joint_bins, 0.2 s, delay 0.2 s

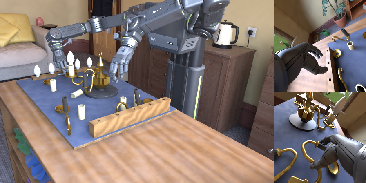R joints 51 64 -56 78 112 -74 -56, 492 -347 74, -21 10 -97, 45 89 -1, 70, tips 13 0 105, 20 82 105, 5 83 105, -9 36 47, -18 35 43. L joints 124 33 -130 112 70 -65 103, 541 151 197, 0 0 -100, -94 -34 0, 36, tips 13 -15 105, 20 -64 106, 5 -64 105, -8 -34 56, -18 -33 50. Torso joints 684. Base. Camera 1094 820 521, -64 -65 -40, -73 69 4

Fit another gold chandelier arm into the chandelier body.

117 132 137 137 145 131 102 173 128 128 128 128 128 128 128 128 128 128 128 128 128 128 128 128 128 128 128 128 128 128 116 128 128 128 128 128 128 128 128 128 128 128 128 128 128 128 128 128 128 128
